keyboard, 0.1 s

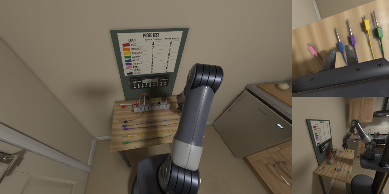R 322 694 475, 30 95 4, 14 0 -99, 28. Base. Head -8 45. Camera 1609, 0 71 71, 100 0 0

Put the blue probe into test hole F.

> d1 f11 s1
